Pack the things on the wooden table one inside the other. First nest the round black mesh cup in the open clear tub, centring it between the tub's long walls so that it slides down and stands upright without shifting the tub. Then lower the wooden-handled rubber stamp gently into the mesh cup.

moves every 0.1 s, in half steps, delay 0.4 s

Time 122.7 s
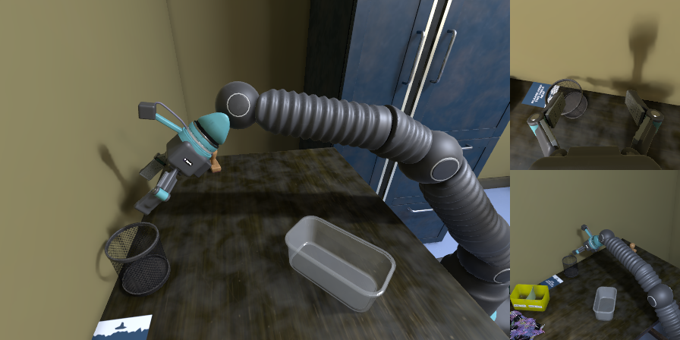C531 R448563335423558474468500595096e585558353

R517492463502494497500
R521498454502494494500
R521500451502494494500
R517502456502494494500
R513502468502494497500
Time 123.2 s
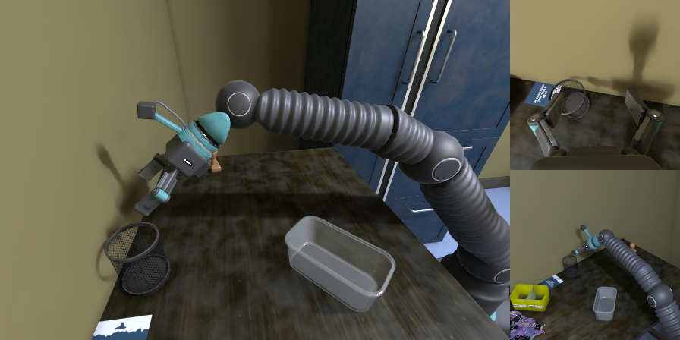C531 R449562333423558473467500594096e586558352

R509500477501496498500
R505500486500498497500
R503500492
hold
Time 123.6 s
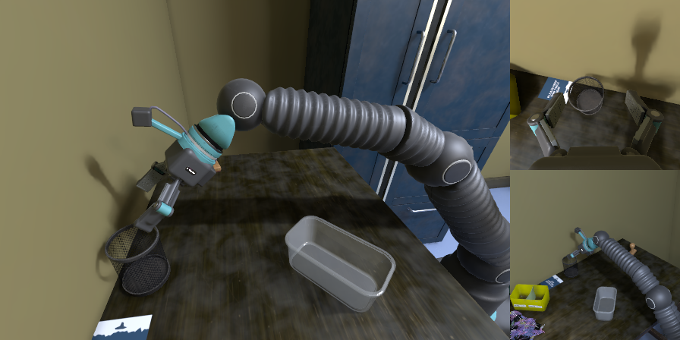C531 R453562324427562471463500593096e587557349

hold
hold
R494510498
R488524496501500498500
